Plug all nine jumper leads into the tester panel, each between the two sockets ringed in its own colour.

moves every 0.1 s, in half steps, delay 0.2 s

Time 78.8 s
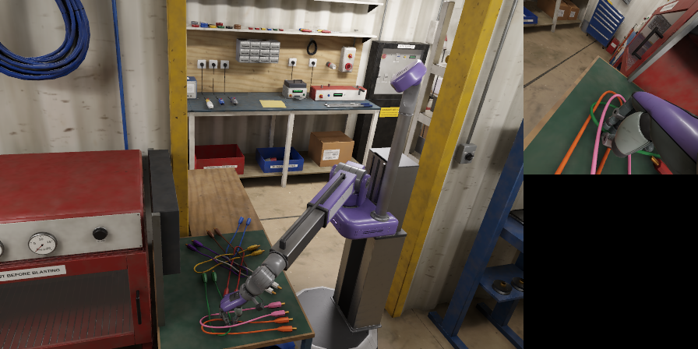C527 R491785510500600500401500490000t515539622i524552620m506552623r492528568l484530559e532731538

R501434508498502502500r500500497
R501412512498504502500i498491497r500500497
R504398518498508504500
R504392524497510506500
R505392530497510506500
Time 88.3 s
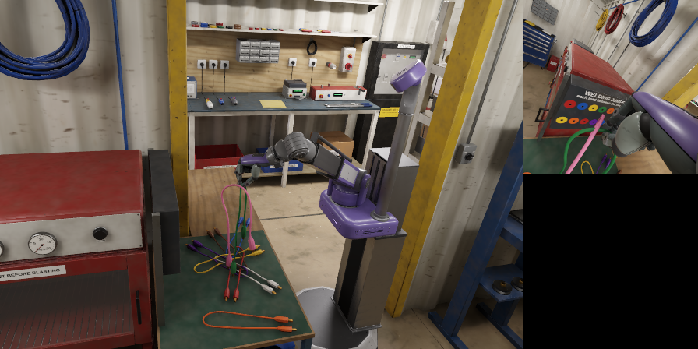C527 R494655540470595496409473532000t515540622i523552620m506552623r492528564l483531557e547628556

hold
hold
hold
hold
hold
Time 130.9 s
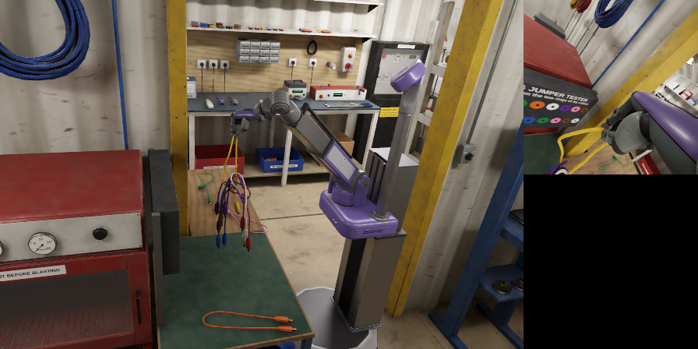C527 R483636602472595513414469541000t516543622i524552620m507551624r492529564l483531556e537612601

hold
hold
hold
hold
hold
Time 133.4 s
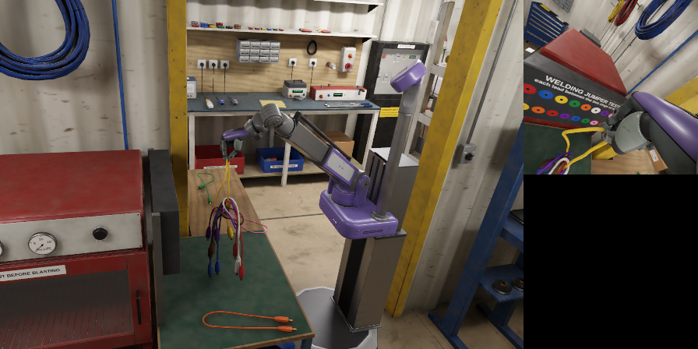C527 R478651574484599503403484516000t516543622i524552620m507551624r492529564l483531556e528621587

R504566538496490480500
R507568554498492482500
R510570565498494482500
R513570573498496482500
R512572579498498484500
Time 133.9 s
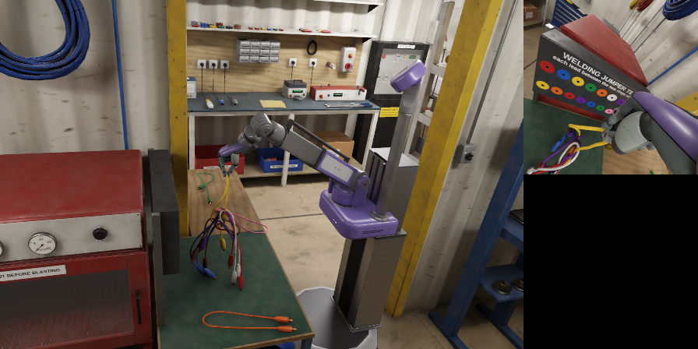C527 R479669581500600500400500507000t516543622i524552620m507551624r492529564l483531556e524633599

R512570579501500486500
R512570581501500486500
R512572579499500486500
R511572577499500488500
R511574575501500490500
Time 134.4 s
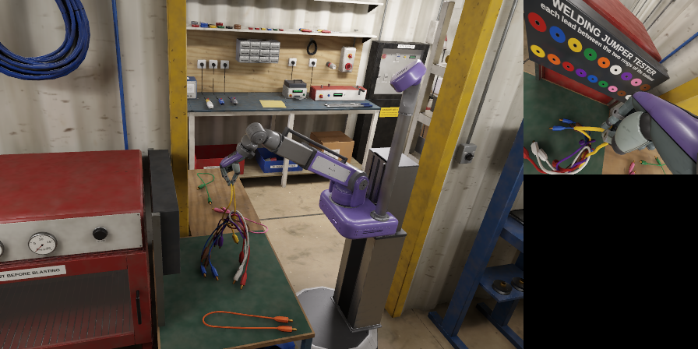C527 R482689601514599499401514505000t516543622i524552620m507551624r492529564l483531556e522648617

R511578573501500492500
R511582571499500492500
R510582565
R510586561500500496500
R509584555
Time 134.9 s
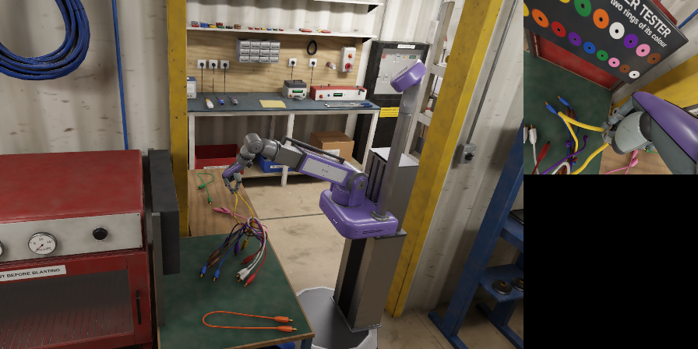C527 R485709619522598498403522505000t516543622i524552620m507551624r492529564l483531556e523665633

R507578550502500498500
R506570542
R503560536
R505554528500500498500
R502544522
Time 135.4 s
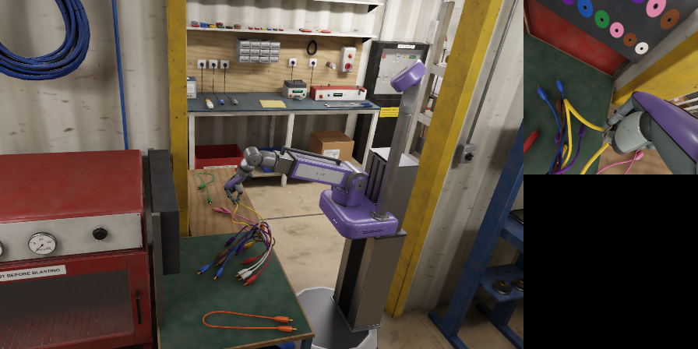C527 R487729631524597499403524505000t516543622i524552620m507551624r492529564l483531556e525682643

R502534516
R501526512
R503516508
R503508506
hold
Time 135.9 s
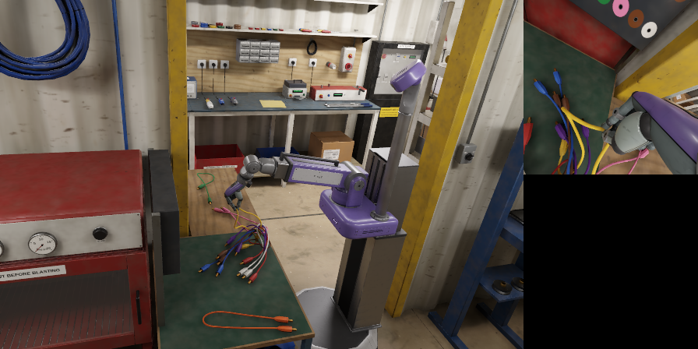C527 R487739635525597498403525505000t516543622i524552620m507551624r492529564l483531556e526689646

R500500502
hold
hold
hold
hold
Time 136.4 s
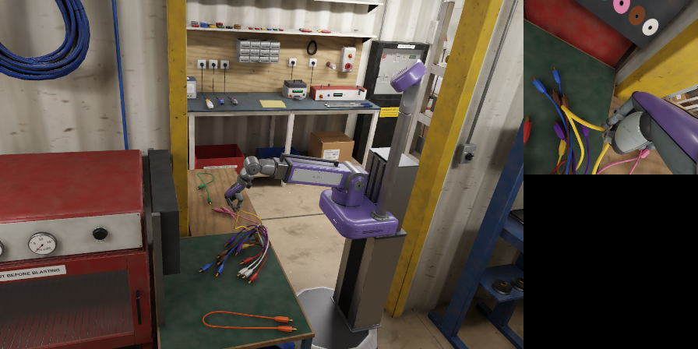C527 R487740635525597498403525505000t516543622i524552620m507551624r492529564l483531556e526689646

hold
R500500500
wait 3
R499508512
R499518526
R500534546500500498500
R500550560500500496500
R501566568500500496500i494482492
R500572566500500496500
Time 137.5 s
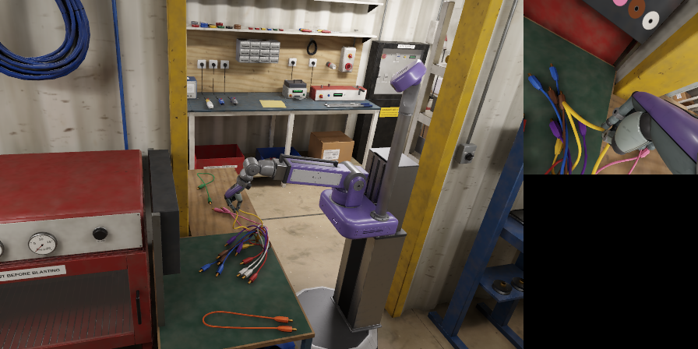C527 R487745641526597498403526505000t516543622i524552620m507551624r492529564l483531556e525695652

R502576562502500496500
R504580560502500496500
R505580550
R504578542500500498500
R503560528
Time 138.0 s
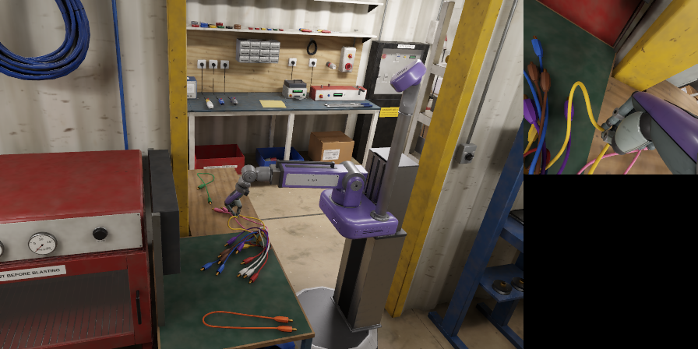C527 R487765657530595498405530505000t516543622i524551620m507551624r492529564l483531556e524710665

R502540518502500498500
R501518506
hold
R502500500
hold
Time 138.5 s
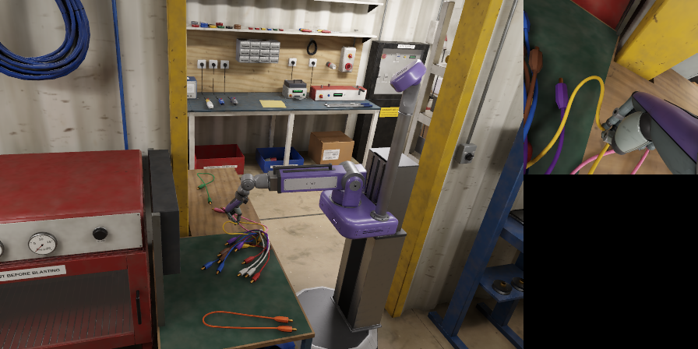C527 R488777662531595498405531505000t516543622i524551620m507551624r492529564l483531556e524718668

hold
hold
R505486506
R509472513500500498500
R516446523500500496500
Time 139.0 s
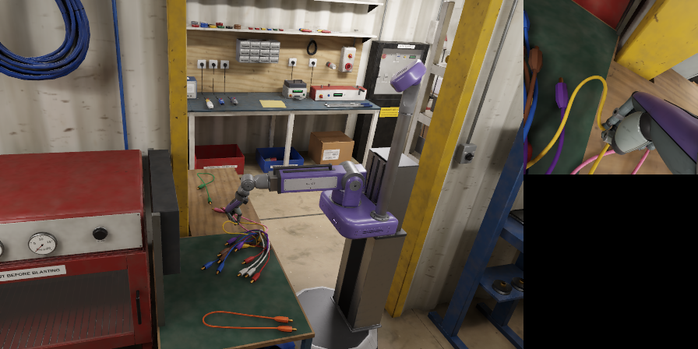C527 R488776662531595498405531505000t516543622i524551620m507551624r492529564l483531556e524717668

R521424528499500494500
R523402528499500492500
R523390526499500492500
R518384518499500492500
R515384511
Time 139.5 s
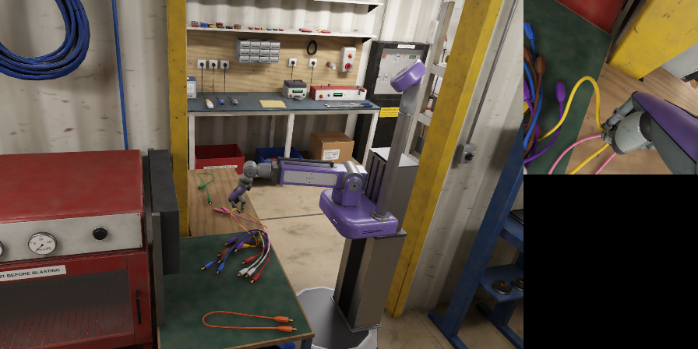C527 R493756668536593498407536506000t516543622i524551620m507551624r492529564l483531556e526701673

R510380501
R506380495500502500500
R501378486500502504500
R498380478501502508500
R495380468501502510500
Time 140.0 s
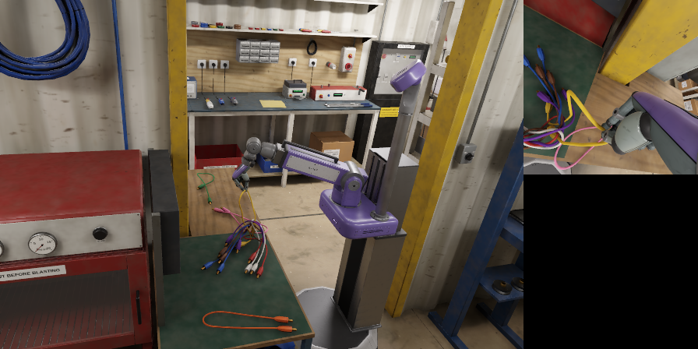C527 R495726668536593497407536507000t516543622i524551620m507551624r492529564l483531556e527677673

R492382463501504512500
R490386457501504514500
R489388453502504516500
R489392449502504518500
R488392443502504518500
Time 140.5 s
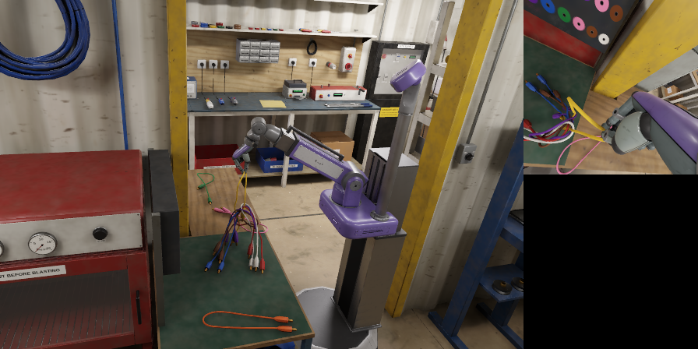C527 R492697658524597498404524510000t516543622i524551620m507551624r492529564l483531556e529654663

R486396441502506520500
R486398437502506520500
R486400435502506520500
R488402433502506520500
R487402431502508522500
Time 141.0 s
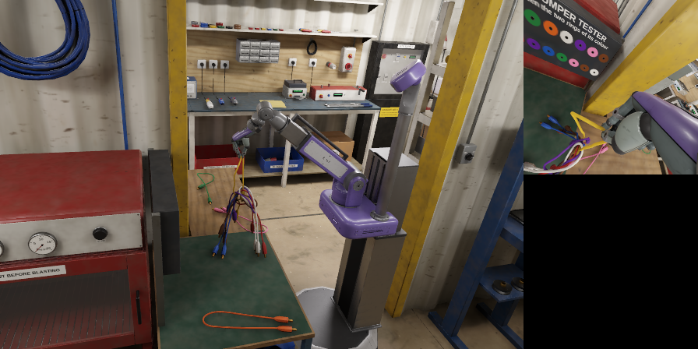C527 R488672642507600499401507515000t516543622i524551620m507551624r492529564l483531556e532635648

R489402431502508522500
R489402431504508522500
R491404431504508522500
R494408432504510522500
R496418442504510520500
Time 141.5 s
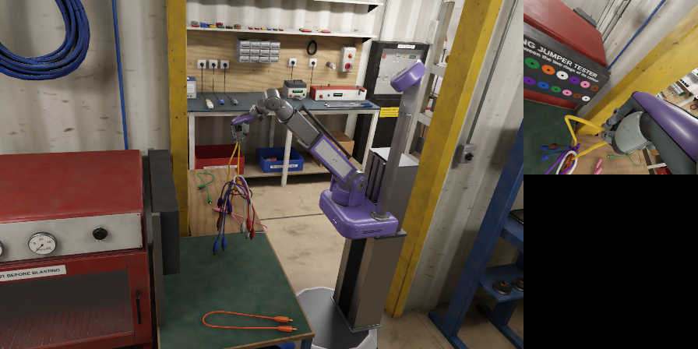C527 R484648624488599503403488522000t516543622i524551620m507551624r492529564l483531556e535618629

R498440460504508516500
R500462476503504510500
R501480492
R502490500500500502500
hold
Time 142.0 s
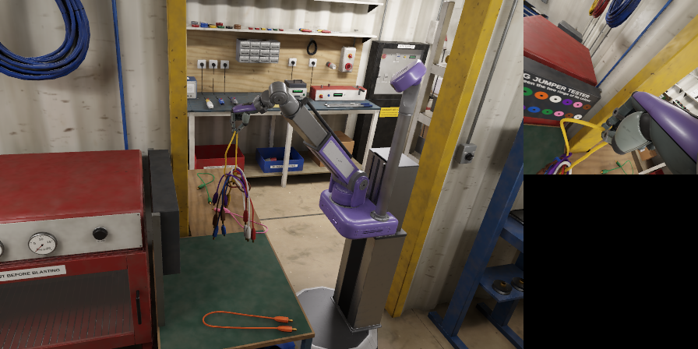C527 R483635614477597507407476527000t516543622i524551620m507551624r492529564l483531556e537610617

hold
hold
hold
hold
hold
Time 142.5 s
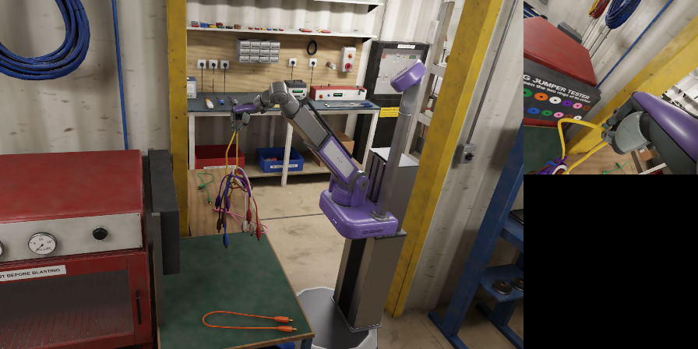C527 R483635614477597507407476527000t516543622i524551620m507551624r492529564l483531556e537610617

hold
hold
hold
hold
hold
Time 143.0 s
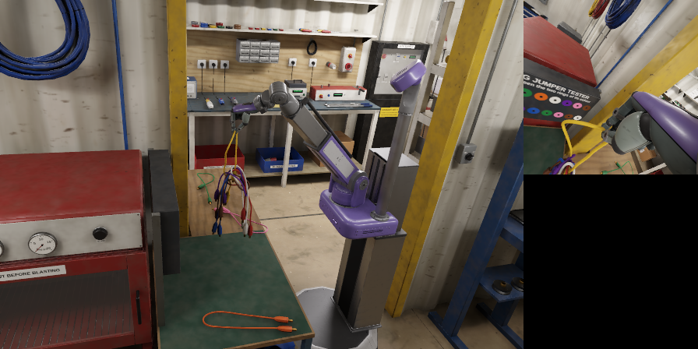C527 R483635614477597507407476527000t516543622i524551620m507551624r492529564l483531556e537610617

R502496502
R502496498500498500500
R501496490500494500500
R502496482500490500500
R501498472498484500500
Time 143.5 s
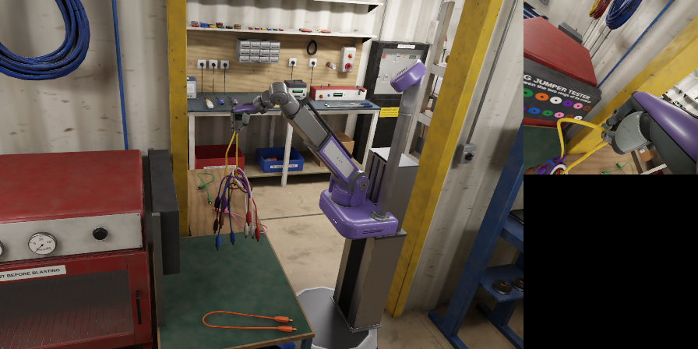C527 R483635613476597507406476525000t516543622i524551620m507551624r492529564l483531556e537611617

R502500462498480500500
R501502448500478500500
R500504436500474500500
R499506424500470500500
R500508416498466498500
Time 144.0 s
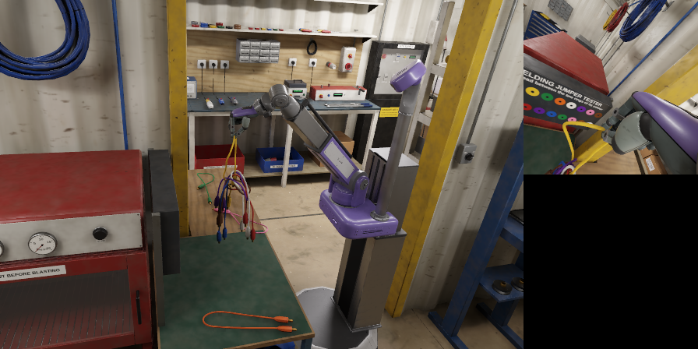C527 R482637601476597503403476509000t516543622i524551620m507551624r492529564l483531556e537612612

R499512408498462498500
R498518400498460500500
R499522404500462500500
R499528410500466498500
R497532428498468498500
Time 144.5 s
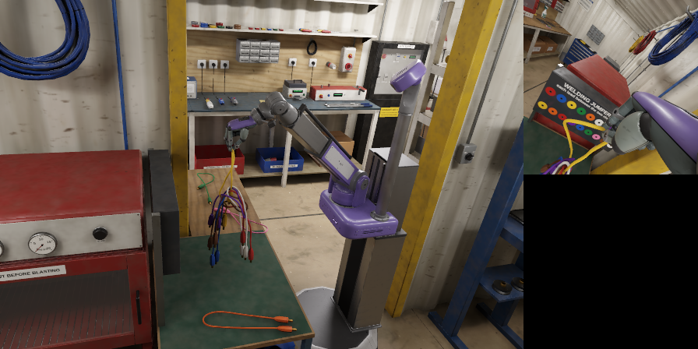C527 R482642576477597495405476478000t516543622i524551620m507551624r492529564l483531556e534616601

R497536446498472498500
R499540470500478496500
R499544488501482494500
R499546514501486494500
R497548534501488494500
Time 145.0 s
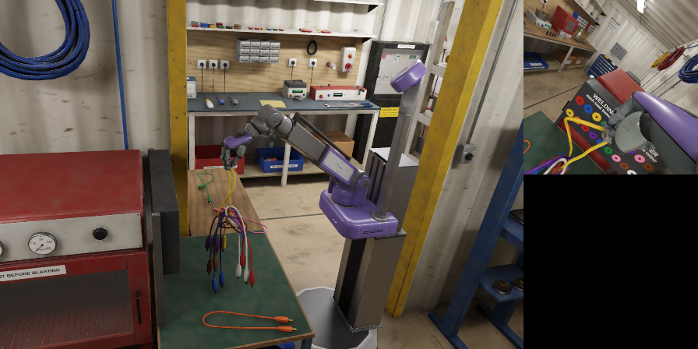C527 R481653562481598491412480457000t516543622i524551620m507551624r492529564l483531556e529624596

R499550556503494492500
R499548574505498491500
R501548590505500489500
R500548600507502489500
R498548607507504487500
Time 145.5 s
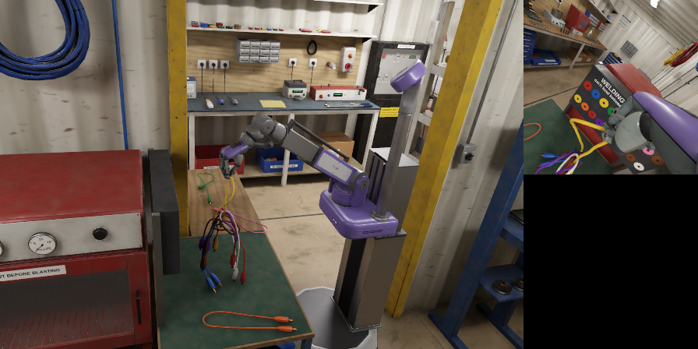C527 R480667577489599493413487452000t516543622i524551620m507551624r492529564l483531556e526634609

R499548611507506487500
R499548611507506487500
R499550611507506489500
R496552609507506489500
R498554607507506489500
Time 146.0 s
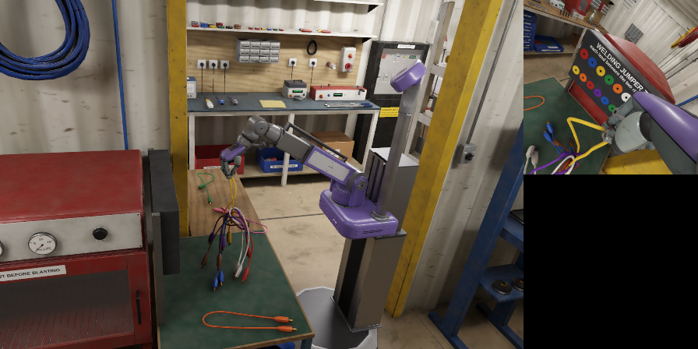C527 R480681604499600499410498455000t516543622i524551620m507551624r492529564l483531556e523644630

R498556605507506489500
R500562604505506489500
R500568600505506491500
R499570599505506493500
R499576595503506494500
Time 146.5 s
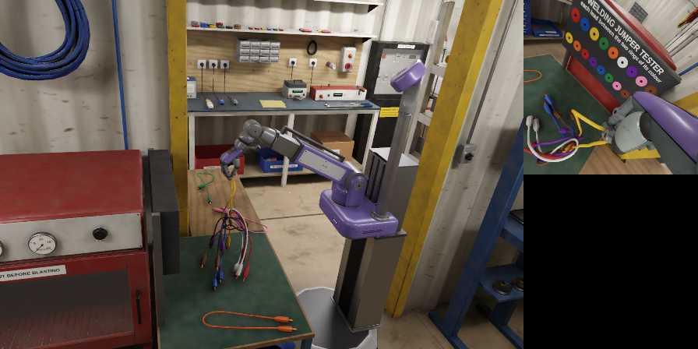C527 R479697630507600503409508460000t516543622i524551620m507551624r492529564l483531556e521656649

R499580591503506494500
R498584583504506496500
R499588578502508498500
R501594574502508500500
R501596568502506500500
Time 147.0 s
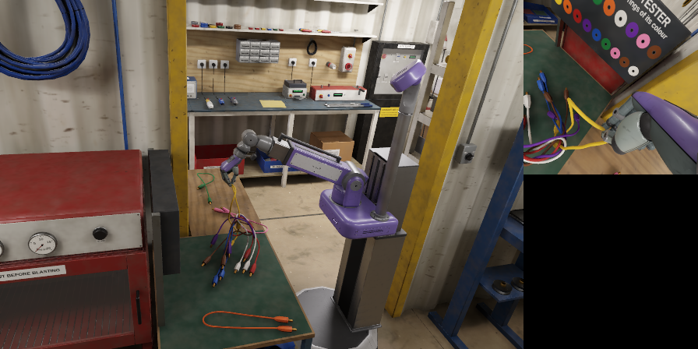C527 R479719652512599504407513466000t516543622i524551620m507551624r492529564l483531556e521673666

R500602560502506500500
R501604554500506502500
R503606548500506502500
R502606544500506504500
R501602536500506504500
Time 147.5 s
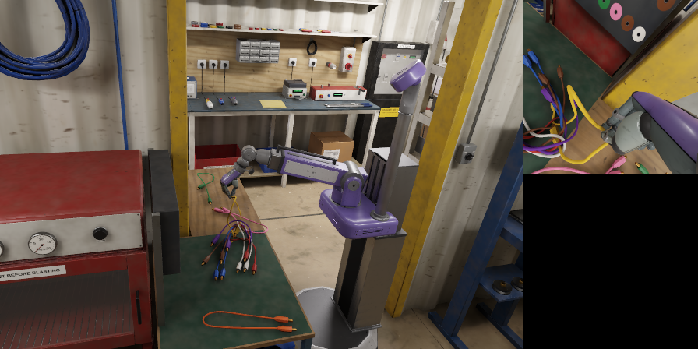C527 R479745667512599503405513471000t516543622i524551620m507551624r492529564l483531556e523695677

R501596530500506504500
R500584524
R500574520500504504500
R502562516
R503552510500502502500
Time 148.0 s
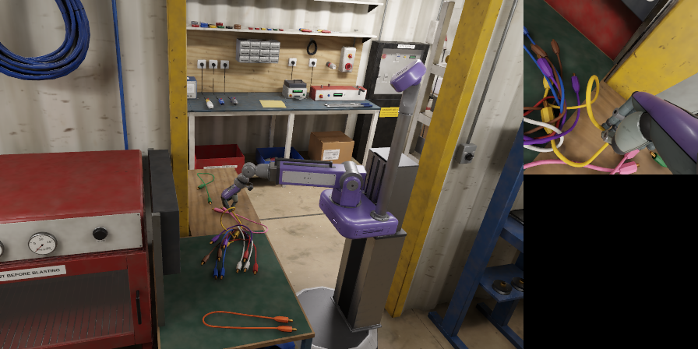C527 R479769674510599502404510475000t516543622i524551620m507551624r492529564l483531556e525714682

R503540508500502502500
R501530506
R500518504
R500510502
hold
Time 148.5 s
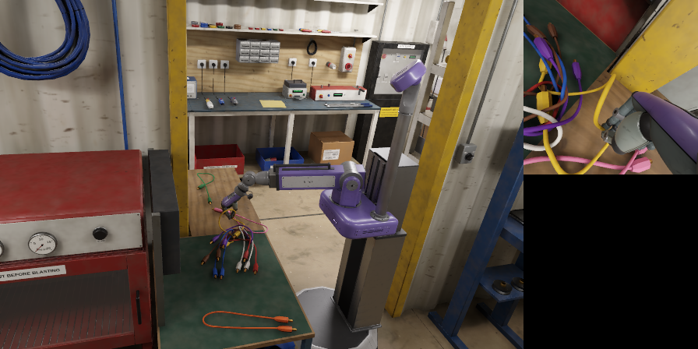C527 R479779676509600502403509476000t516543622i524551620m507551624r492529564l483531556e525722684

hold
hold
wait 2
R502500498
hold
hold
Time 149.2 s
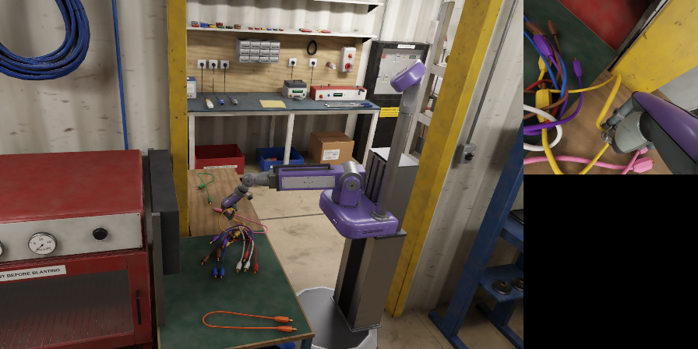C527 R479779676509600502403509476000t516543622i524551620m507551624r492529564l483531556e525723683

hold
Rt504531481i495486493m497482488r499500500l501500501
Rt501513492i498498499m499497495r500500504l501499505
Rt499490499i500513502m500516500r499501511l500500508
Rt498481500i499517502m501519499r500501508l500500508
Rt498478502i500519502m500521500l499501506
Rt499486501i499511501m499510499r500501503
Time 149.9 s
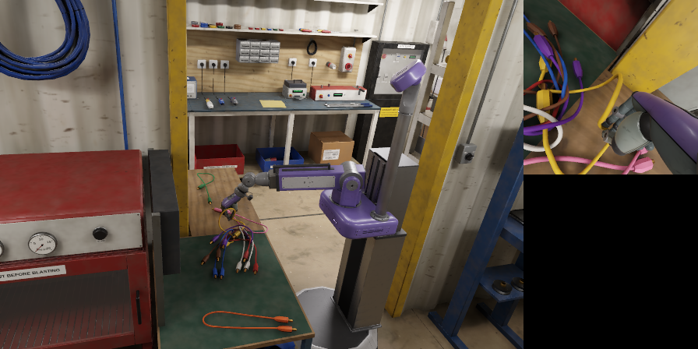C527 R479779676509600502403509476001t516541620i524557621m507558623r492529571l483531562e525723683

Rt500495501i499504501m499503500r499501504l500500502
Rm500499500r499501504l500501502
R500492500t500501500i500499500r499502505l500501505
R500478500m500499500
R502458496
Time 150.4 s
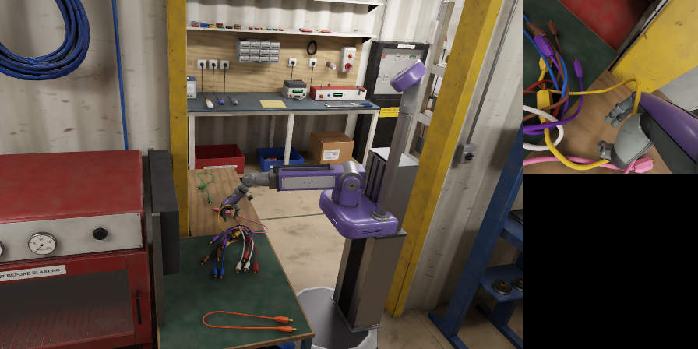C527 R479779676509600502403509476033t515523622i524571623m506572623r491531577l482532567e525723683

R503438490
R505434469500500498500
R509442443502498496500r501500500
R516460414502496496500r501499498
R523472387501496494500
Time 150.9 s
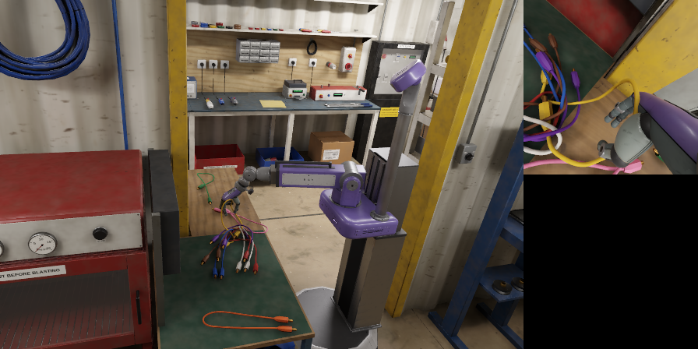C527 R479767671509600502403509476031t515524622i524571623m506571623r491532580l482532570e526712678

R527482381r500499498
R524486395500498496500
R516494440500498496500
R506498477r500500498
hold
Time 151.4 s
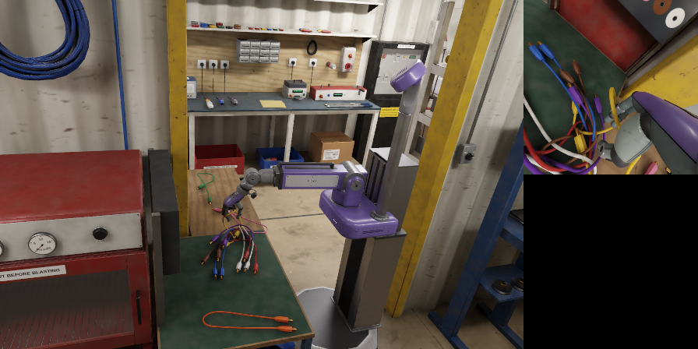C527 R485761645513599504404514474031t515524622i524571623m506571623r491531579l482532571e529707658

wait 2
R500498502
Rr499500499
R500498502
R500498504
hold
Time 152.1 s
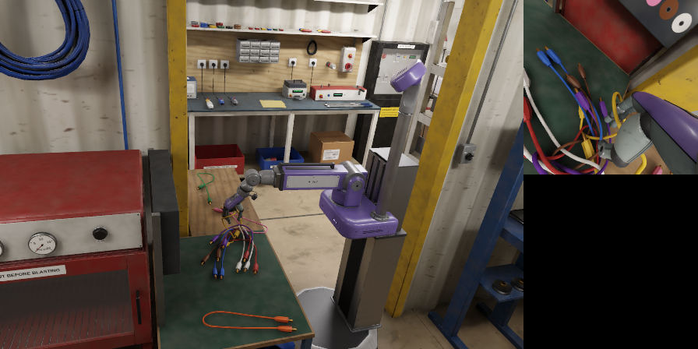C527 R485761644514599504405514473031t515524622i524571623m506571623r491531577l482532570e528707658

hold
Rr501500500
hold
R496498500498500502500t500496500i500504500m500504500
R488498497499500506500t500493500i500507500m500507500
R475494494497500512500t500491500i500509500m500509500
R461488492494500521500m500506500r499499500
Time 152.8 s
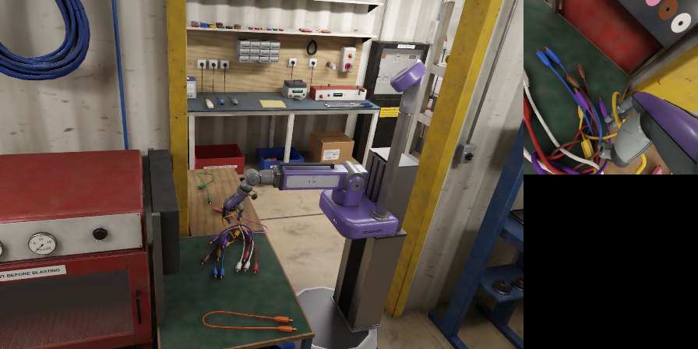C527 R484761645513599503405513473035t515523622i524572623m506573623r492531578l482532570e528707659

R453478490493500527500
R451468489493500531500
R457458490493500529500
R465450493492500523500r500500499
R478452496496500516500
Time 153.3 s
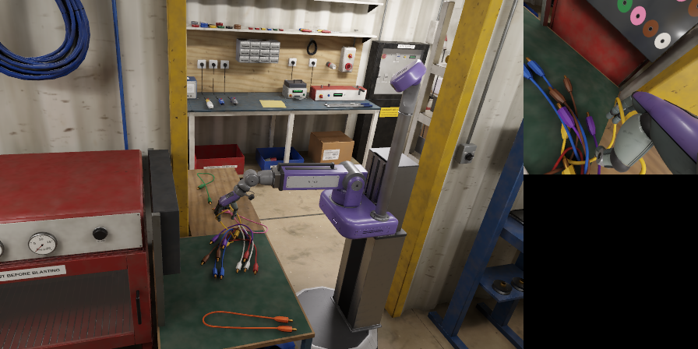C527 R473756642493600498404493473050t515515622i524580623m506580623r491531578l481532570e527707658

R488462497497500510500
R496478498
hold
hold
hold
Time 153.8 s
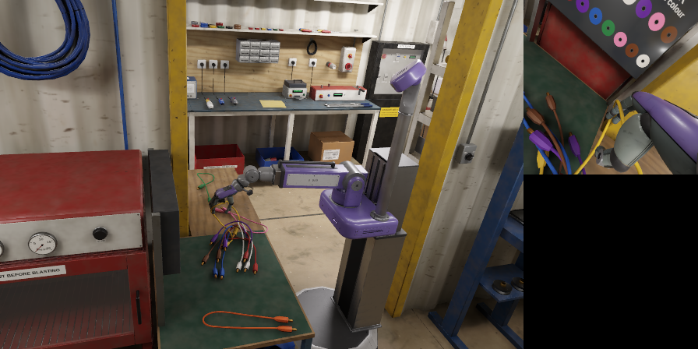C527 R468747640483598495405483473049t515515622i524579623m506580623r491531578l481532570e527703658

Ri500502500
hold
hold
R504490504501500494500
R511482505505500487500
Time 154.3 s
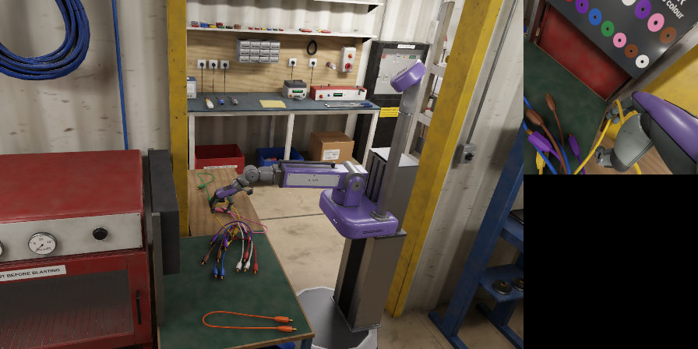C527 R468747640483598495405482473049t515515622i524579623m506580623r491531578l481532570e527703658

R519468506512500477500i500502500
R525456506519500466500
R527442507524500459500
R525434508526498459500
R521432506523498466500i500499500
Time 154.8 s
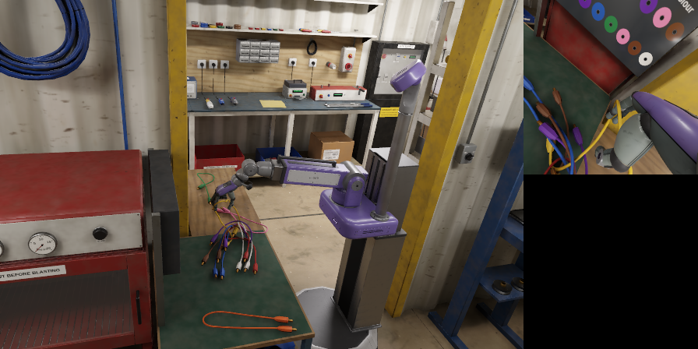C527 R473740642502600505404503473050t515515622i524581623m506580623r491531578l481532570e521690655

R514434503519498472500
R510450501514498483500
R504468502507498489500
R502484502
hold
